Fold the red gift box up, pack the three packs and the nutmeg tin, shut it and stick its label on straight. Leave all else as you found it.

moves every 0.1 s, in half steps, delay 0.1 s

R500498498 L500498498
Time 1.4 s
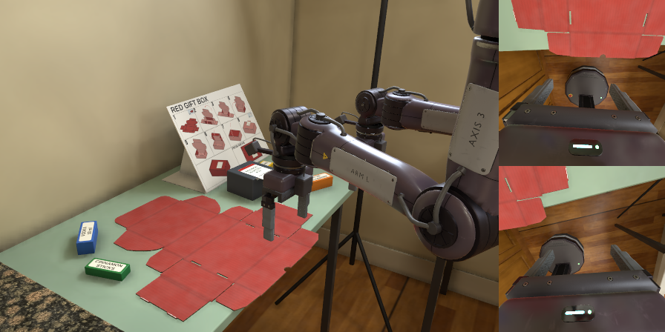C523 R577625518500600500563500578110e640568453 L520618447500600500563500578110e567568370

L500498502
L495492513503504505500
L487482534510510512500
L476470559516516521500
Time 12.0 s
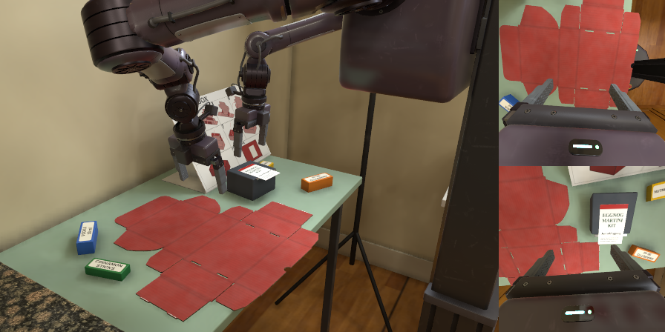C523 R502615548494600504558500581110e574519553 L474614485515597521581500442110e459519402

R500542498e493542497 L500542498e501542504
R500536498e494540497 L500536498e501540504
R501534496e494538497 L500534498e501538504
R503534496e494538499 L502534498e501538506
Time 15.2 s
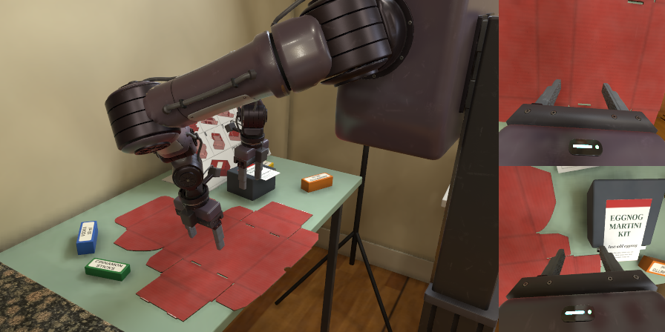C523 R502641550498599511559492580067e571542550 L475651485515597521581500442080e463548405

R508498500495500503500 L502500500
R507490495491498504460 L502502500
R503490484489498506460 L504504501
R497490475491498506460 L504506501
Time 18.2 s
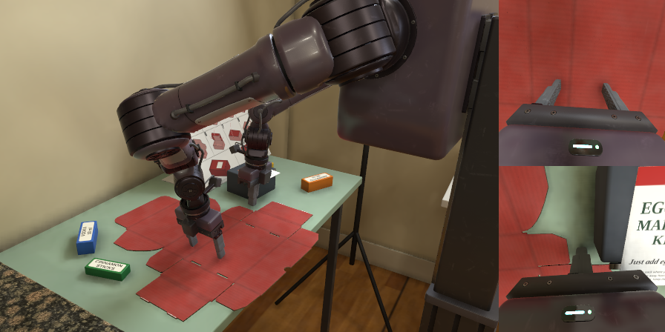C523 R504658548493600504558501581000e571550547 L475658485515597521581500442080e465551408

R489494496500500498500
R491502496
R494510497
R497516495
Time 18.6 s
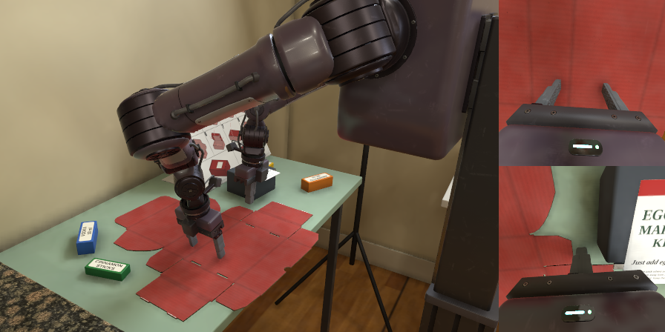C523 R501656547494600504558500581000e569549546 L475658485515597521581500442080e465551408

R496518491500498500500
R495510493
R495502493
R494502491
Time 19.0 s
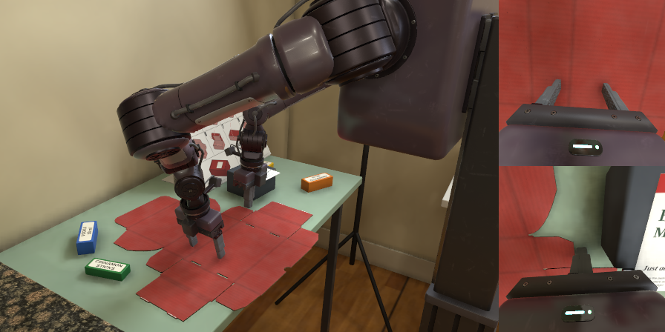C523 R501659546494600504558500582000e568551545 L475658485515597521581500442080e465551408

R492502488
R492500490
R495498493
R497496495
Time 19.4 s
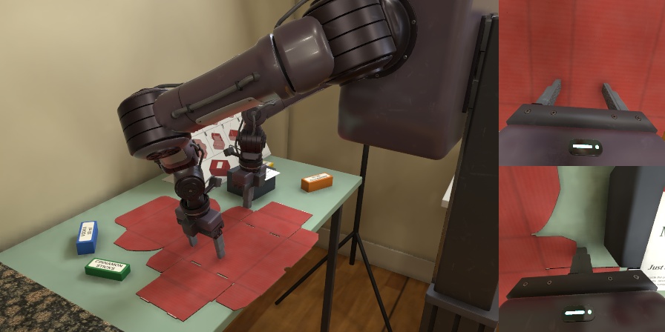C523 R500659545495600504558499582000e567551544 L475658485515597521581500442080e465551408

R495492495
R495488495
R495486495
R495484495
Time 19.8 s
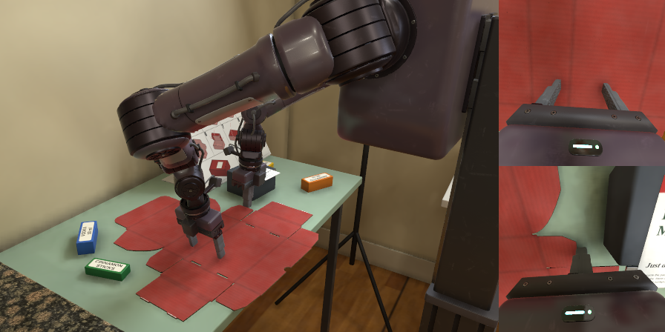C523 R500658545495600505558499582000e567551545 L475658485515597521581500442080e465551408

R495482493
R493480493
R494482491
R492480490
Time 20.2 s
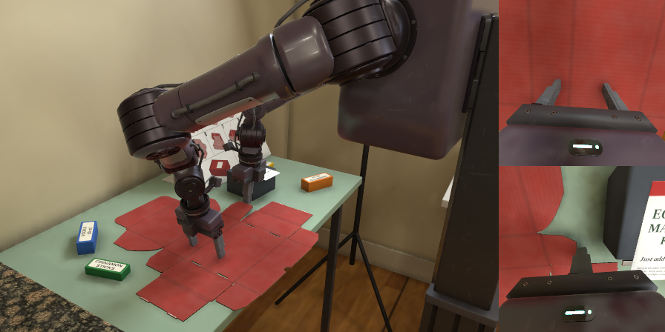C523 R500654544495600505558499582000e568549546 L475658485515597521581500442080e465551408

R490478488
R489478486
R489478484
R487480483
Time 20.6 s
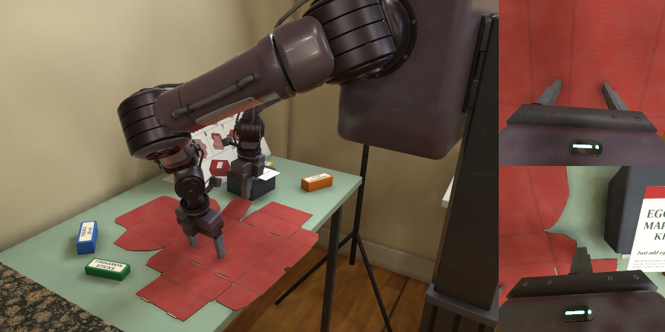C523 R498650543495600505558499582000e568548547 L475658485515597521581500442080e465551408

R487482481
R485484481e486490497
R485486481
R484488479
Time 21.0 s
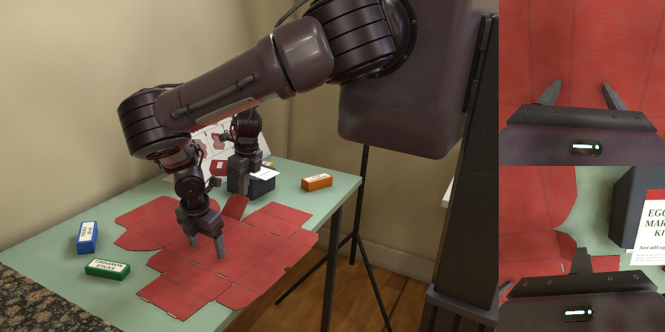C523 R496646540495600504558499581000e566546547 L475658485515597521581500442080e465551408

R484492477
R483500474
R477510469 L502522498500500500500
R473514462498500502500
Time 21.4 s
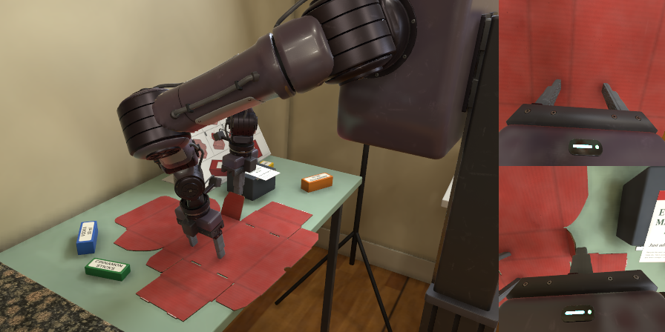C523 R493644535494600504558500582000e563546545 L475658485515597521581500442080e465551408

R469514457493500505500
R469520457488500508500
R473528460484500511500
R480534468484500511500
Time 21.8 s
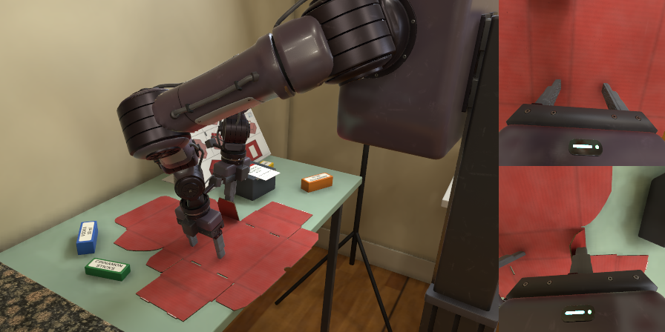C523 R487647527492600501558504582000e559549541 L475658485515597521581500442080e465551408

R484536477486500510500
R489532486488500508500
R493522493493500507500
R498510498
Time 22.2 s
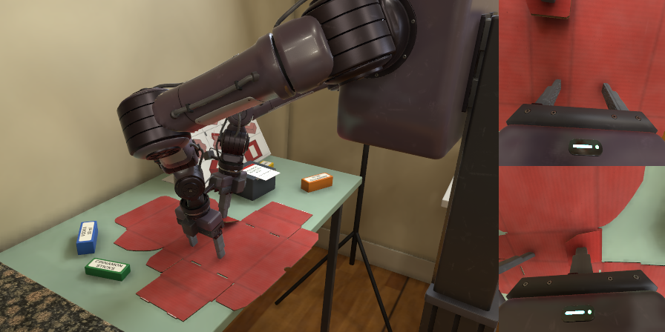C523 R482655520484598488557519580000e560554538 L475658485515597521581500442080e465551408

hold
R503492505504494499500
R507480507509484496500
R510470514513476494500e486470510
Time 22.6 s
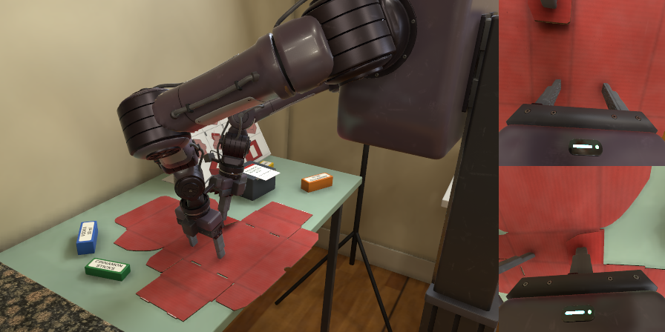C523 R482655520483598488555520581000e560554538 L475658485515597521581500442080e465551408

R512468521516470493500
R517470526518468493500
R521474530516468493500
R526482536514468492500
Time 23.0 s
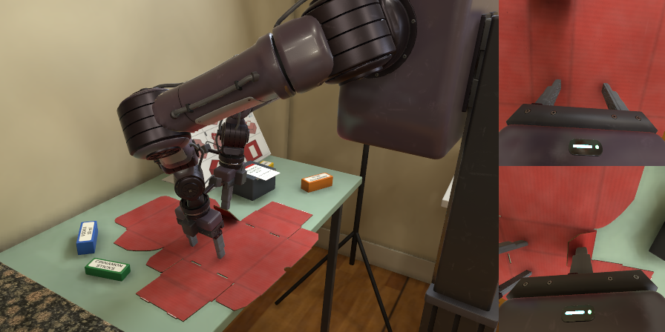C523 R485649524489599497537507593000e558548541 L475658485515597521581500442080e465551408

R527490538512466492500
R529496540509466494500
R529498538505464497500
R534498523504466501500
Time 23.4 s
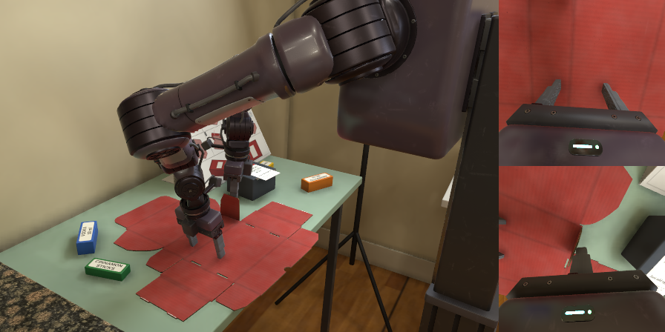C523 R491646532494600504512497599000e560544544 L475658485515597521581500442080e465551408

R541498500504470501500
R551496469506472503500e534486523
R558494444507472505500
R563494429509470506500
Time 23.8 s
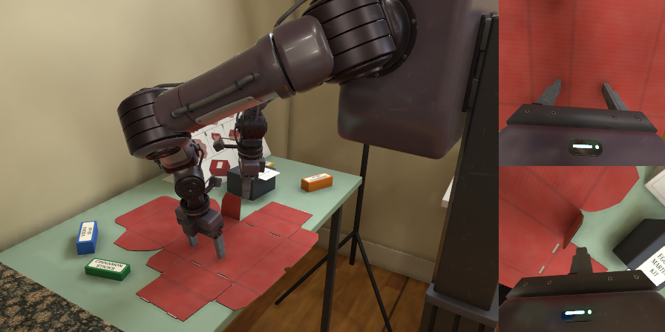C523 R500645532492600506488494599000e567540549 L475658485515597521581500442080e465551408

R566494423509468506500
R564498421509468508500e523500508
R558504420509468508500
R553510416509468506500
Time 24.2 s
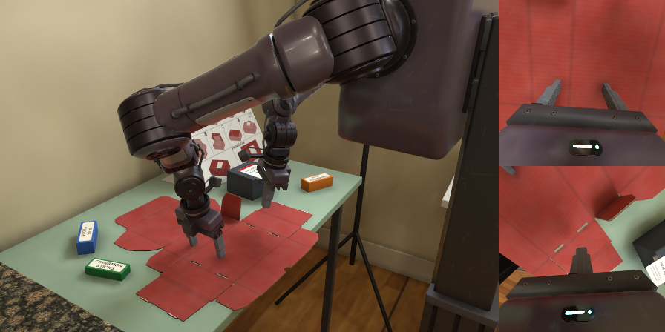C523 R513644518486599509468486594000e575540552 L475658485515597521581500442080e465551408

R550516412507468505500
R546520409507468507500
R542524410509468508500e468532474
R538526410509468506500e456534465
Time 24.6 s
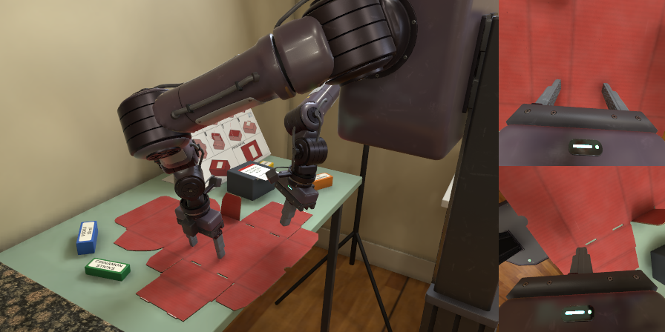C523 R525647496477597511444477580000e574546550 L475658485515597521581500442080e465551408

R535528411509468506500e455538459
R531530423507472507500e455530459
R524532439507474505500
R510530467506482503500
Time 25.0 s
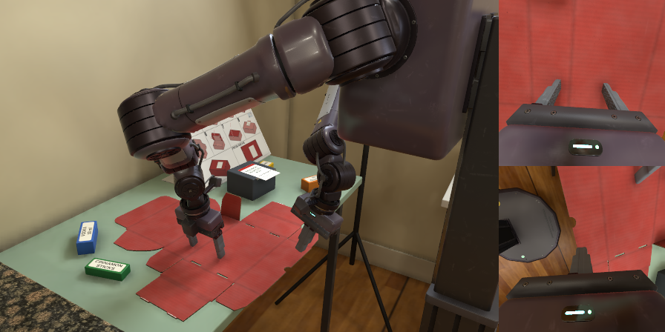C523 R533653477469594512429469563000e564553541 L475658485515597521581500442080e465551408

R502524490502490502500
R498514502500494502500
hold
hold
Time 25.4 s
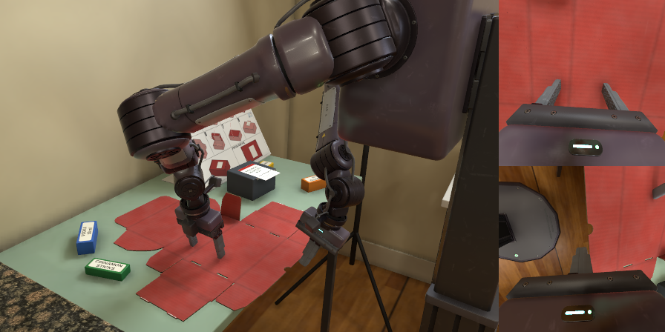C523 R534658473466593511424466555000e558554537 L475658485515597521581500442080e465551408

hold
R491512502
R485524505500502498500
R489518504
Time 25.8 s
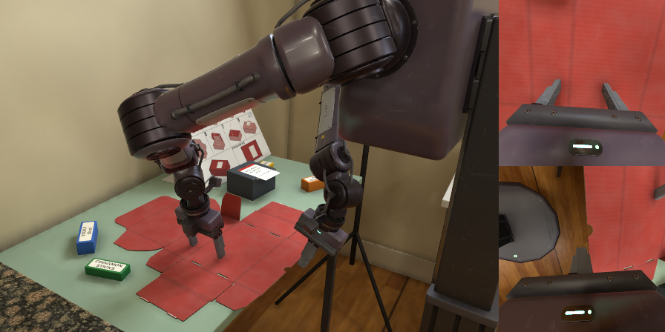C523 R533660473466593511424466555000e557554536 L475658485515597521581500442080e465551408

R495504503
R495496503
R495492505
R495488505
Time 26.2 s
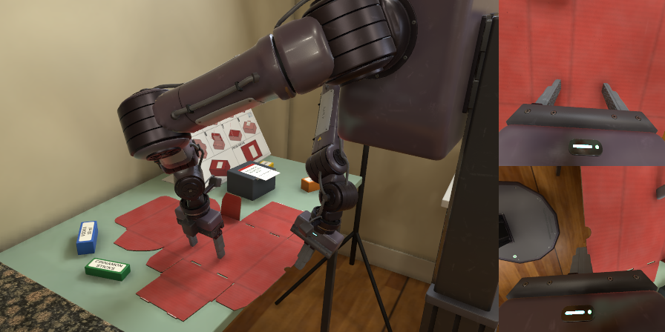C523 R532661473467594511424466555000e557555536 L475658485515597521581500442080e465551408

R495486505
R495484503
R495482505502500502500
R493480505504500509500
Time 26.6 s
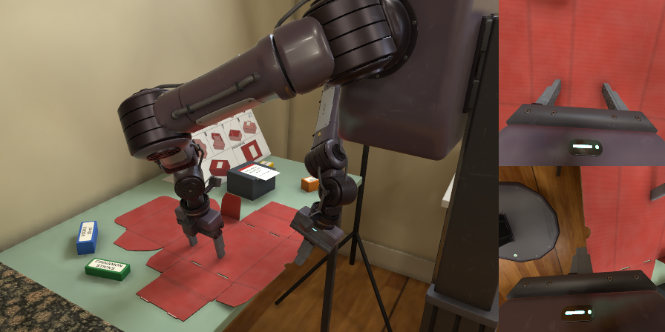C523 R531658474467594511423467555000e558554537 L475658485515597521581500442080e465551408

R493480505508500514500
R491478504508500512500e493496497
R489476506e500494502 L503522496500502500500
R489476506498502498500e512494512
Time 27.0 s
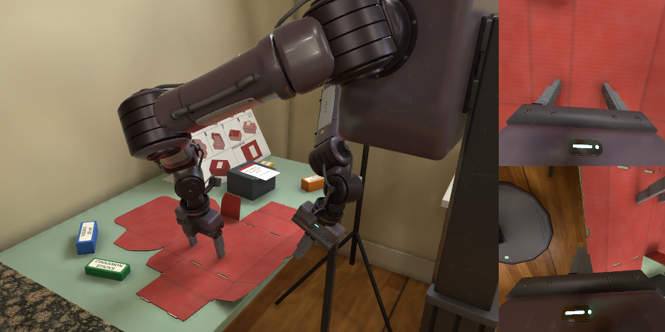C523 R530654475461591515426459553000e558554537 L475658485515597521581500442080e465551408

R486476508493502493500e521494518
R484478509490500488500
R482478511489500484500
R479480512487500481500
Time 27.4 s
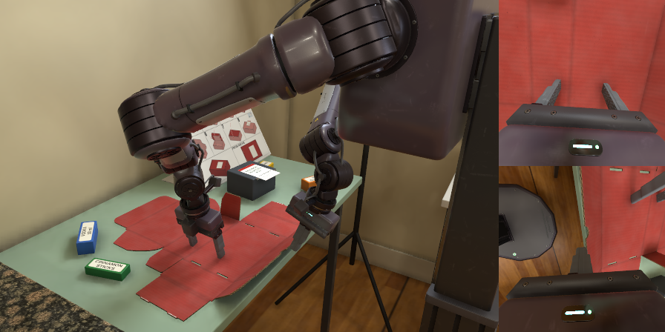C523 R529650476467594511423466555000e562552541 L475658485515597521581500442080e465551408

R479484514485500481500
R477486516483502481500
R474488517483502481500
R467496522484500487500
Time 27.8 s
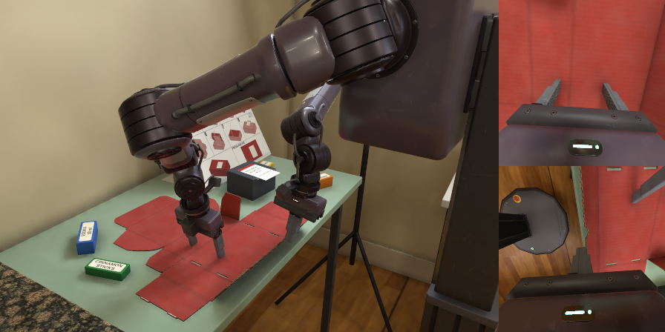C523 R525645478484599498419488558000e564549544 L475658486515597521581500442080e465551408

R462504527483500495500
R457508531482502501500
R455510534479502504500
R455514534480500508500
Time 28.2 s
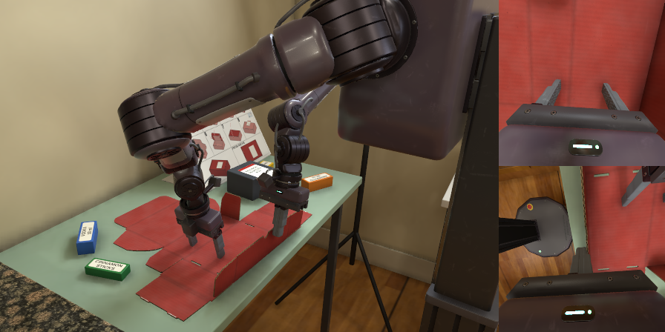C523 R517645483488598485419499558000e567546547 L475658486515597521581500442080e465551408

R457522534484500511500e522498510
R464530530488500508500
R471536525
R482532517500502502500
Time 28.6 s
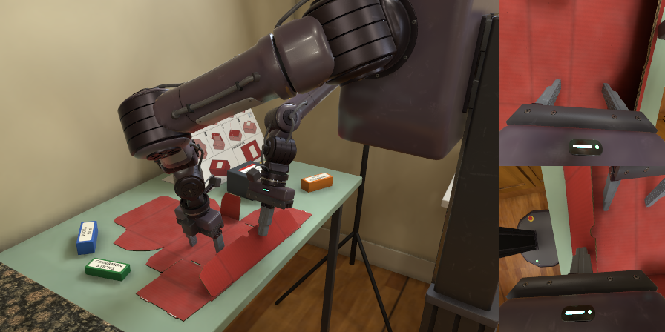C523 R510649489482595474419501558000e572546549 L475658486515597521581500442080e465551408

R487528514
R489524512502502500500
hold
R497512507
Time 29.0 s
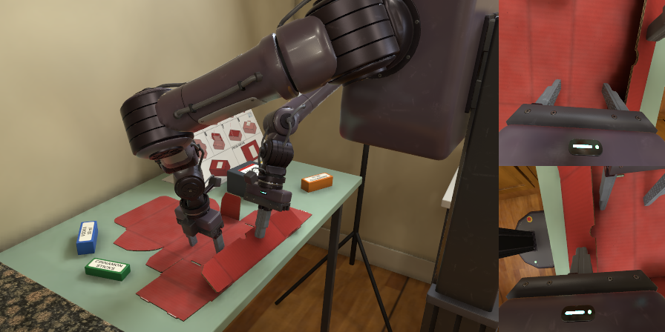C523 R508651490482594473419501558000e571547548 L475658486515597521581500442080e465551409

R504500503
R516486493504502499500
R530472483509500496500
R544474472514500490500
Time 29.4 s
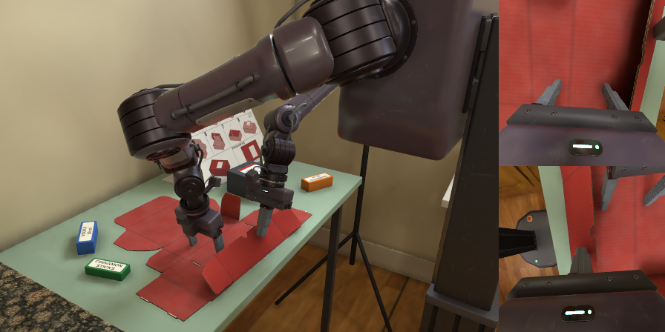C523 R510649489482595475419500559000e572547549 L475658486515597521581500442080e465551408

R552482465517500487500e470496488
R556492462512500490500e480502490
R555500470507500495500e500506498
R558514507505500497500e528502512
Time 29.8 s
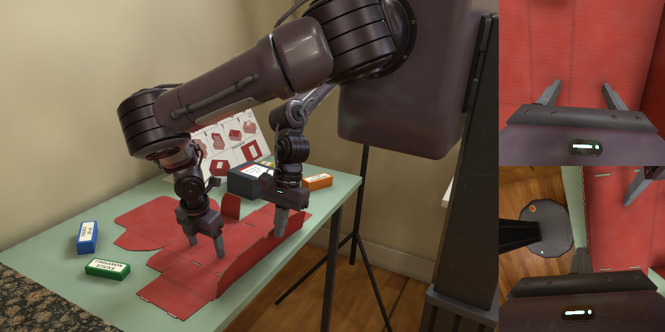C523 R521645481489598485419500559000e568546548 L475658486515597521581500442080e465551408

R560524546505500497500e549494522
R560530569505500495500e558488525
R555532574505500495500e557488521
R548528566505500495500e550488518
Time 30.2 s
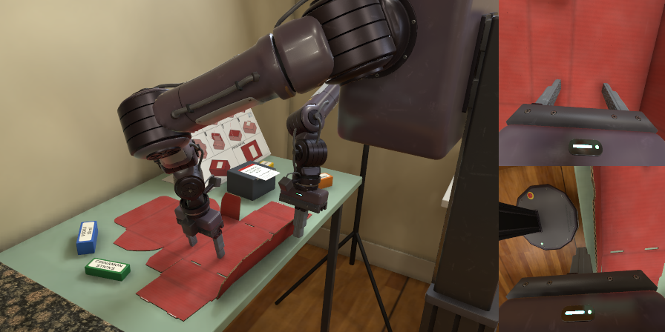C523 R534651492492599489419500559000e578545551 L475658486515597521581500442080e465551408

R540524555505500497500e540490512
R525516537
R516510521502500498500
R508504510
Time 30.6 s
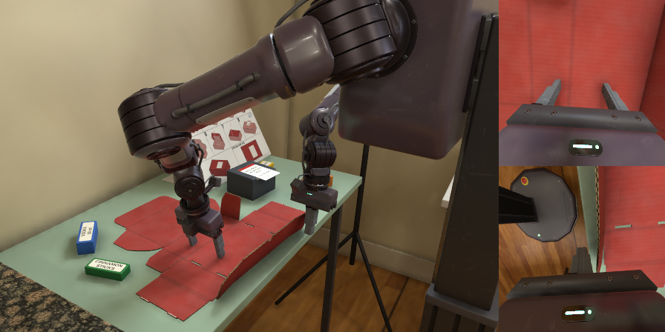C523 R542655502494599491419500559000e587543554 L475658486515597521581500442080e465551408

hold
R498500500
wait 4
R498502498
hold
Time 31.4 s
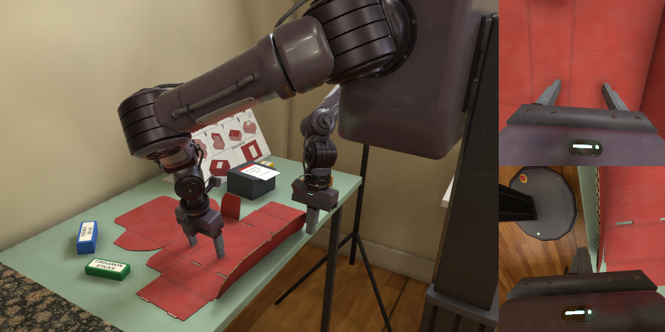C523 R542656503494599492419500559000e588543554 L475658486515597521581500442080e465551408

R500500500
hold
hold
R494500509
R486500520500498500500
